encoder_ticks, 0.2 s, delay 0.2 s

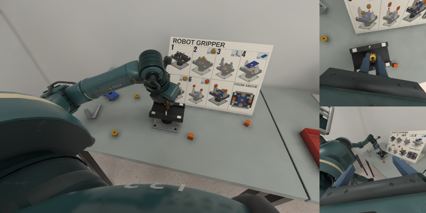R joints 1 55 48 119 -37 92 -32, 280 -302 363, 17 97 -19, 98 -18 -5, 110. L joints 44 52 -41 127 -128 97 50, 449 232 121, 44 -2 -90, -6 -100 0, 17. Torso joints 354. Base. Head 33 45. Camera 98 44 484, 60 38 -70, 54 -84 0
2056,2669,2593,3401,1625,3098,1688,110,2550,2643,1587,3491,596,3157,2616,17,354,0,0,2048,2420,2557

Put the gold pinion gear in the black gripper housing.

2056,2669,2592,3401,1625,3098,1688,110,2533,2647,1583,3485,587,3138,2613,10,354,0,0,2048,2420,2557
